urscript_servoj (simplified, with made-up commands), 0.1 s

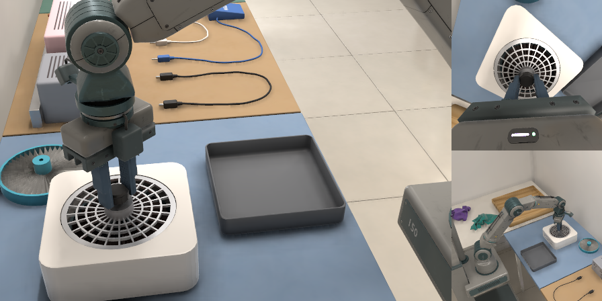R joints 16 35 20 81 -13 65 -124, 639 -28 904, 1 0 -100, -76 -65 -1, 29. Torso joints 395. Camera 582 591 1392, -12 -81 -57, -99 15 0
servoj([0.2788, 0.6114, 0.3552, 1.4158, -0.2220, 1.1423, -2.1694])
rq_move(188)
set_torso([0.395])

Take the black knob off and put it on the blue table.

servoj([0.3440, 0.6221, 0.4595, 1.4143, -0.2902, 1.1608, -2.6901])
rq_move(211)
set_torso([0.397])
